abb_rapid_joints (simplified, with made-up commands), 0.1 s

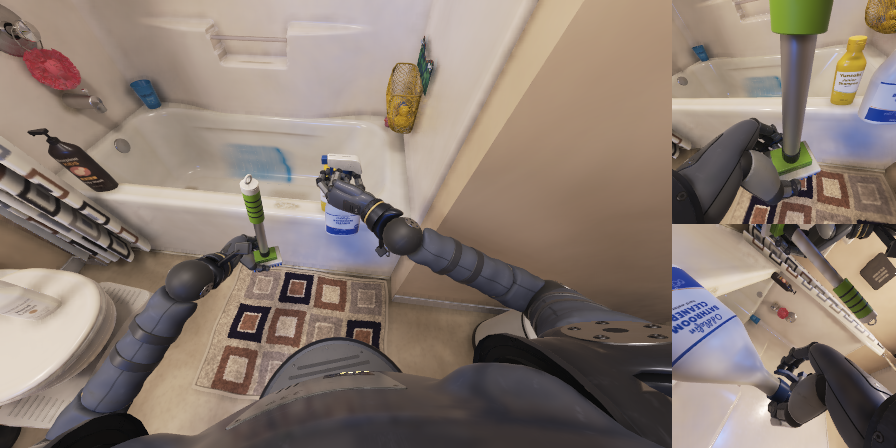R joints 21 42 -47 130 -20 -36 -29, 536 -100 762, 99 -14 -1, 14 99 0, 45, tips 15 17 124, 25 76 125, 8 80 125, -10 43 56, -22 42 51. L joints 1 36 -25 130 18 -69 63, 438 135 588, 8 -45 -89, -98 -18 1, 48, tips 16 -14 124, 21 -78 125, 4 -77 126, -12 -77 122, -28 -89 109. Torso joints 436. Base. Head -10 54. Camera 123 -13 1138, 58 -10 -81, -17 -99 0
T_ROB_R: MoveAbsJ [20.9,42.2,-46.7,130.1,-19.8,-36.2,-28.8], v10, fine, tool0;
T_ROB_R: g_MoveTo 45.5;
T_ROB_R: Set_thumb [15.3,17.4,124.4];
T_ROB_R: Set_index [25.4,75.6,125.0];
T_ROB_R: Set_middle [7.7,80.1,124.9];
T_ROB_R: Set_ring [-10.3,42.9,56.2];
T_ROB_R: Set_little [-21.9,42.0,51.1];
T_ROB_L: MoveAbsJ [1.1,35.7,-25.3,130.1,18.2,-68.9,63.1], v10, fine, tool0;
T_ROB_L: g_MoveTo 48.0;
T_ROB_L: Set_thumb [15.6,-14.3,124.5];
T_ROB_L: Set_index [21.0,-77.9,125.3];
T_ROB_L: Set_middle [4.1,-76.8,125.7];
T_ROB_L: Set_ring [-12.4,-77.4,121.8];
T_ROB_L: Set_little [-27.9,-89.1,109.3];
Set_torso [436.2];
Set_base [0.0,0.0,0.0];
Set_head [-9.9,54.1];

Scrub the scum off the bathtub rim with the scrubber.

T_ROB_R: MoveAbsJ [21.1,42.1,-46.8,130.3,-19.7,-36.6,-29.0], v40, fine, tool0;
T_ROB_R: g_MoveTo 30.8;
T_ROB_R: Set_thumb [13.8,43.6,118.2];
T_ROB_R: Set_index [23.2,63.1,122.5];
T_ROB_R: Set_middle [7.3,66.0,121.8];
T_ROB_R: Set_ring [-10.6,42.4,55.7];
T_ROB_R: Set_little [-21.3,41.4,51.3];
T_ROB_L: MoveAbsJ [1.1,35.8,-25.3,130.1,18.5,-68.8,62.9], v10, fine, tool0;
T_ROB_L: g_MoveTo 33.1;
T_ROB_L: Set_thumb [18.4,-50.4,114.4];
T_ROB_L: Set_index [20.6,-56.3,120.3];
T_ROB_L: Set_middle [4.5,-66.4,123.4];
T_ROB_L: Set_ring [-11.6,-75.3,121.1];
T_ROB_L: Set_little [-27.8,-89.1,109.4];
